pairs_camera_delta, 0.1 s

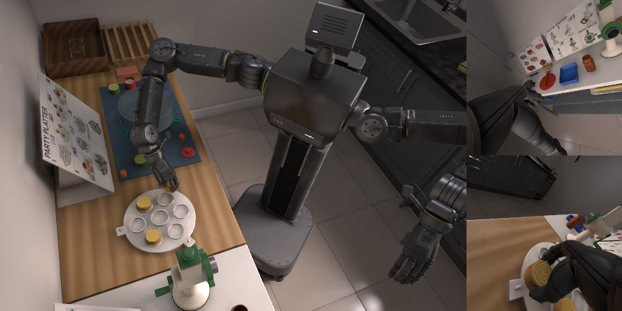R -225 97 1173, -7 61 79, 65 63 -43, 41, tips 12 12 104, 20 65 105, 5 65 105, -9 35 48, -18 35 43. L 399 248 804, -8 62 78, 52 -64 56, 81, tips 13 10 103, 18 -89 104, 3 -90 105, -11 -90 102, -24 -88 86. Base. Camera 1062, 8 -62 -78

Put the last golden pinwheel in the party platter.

R: position x=+28 y=+47 z=-28 rotation rx=-0.4 ry=+0.0 rz=+0.2 grip=-15 thumb thumb_x=+1 thumb_y=+14 thumb_z=-2 index index_x=-1 index_y=-7 index_z=-1 middle middle_x=+0 middle_y=-7 middle_z=-1 ring ring_x=+0 ring_y=+1 ring_z=-1 little little_x=+1 little_y=-1 little_z=+1 | L: position x=+0 y=+0 z=+0 | base forward=+0 left=+0 turn_left=+0.0
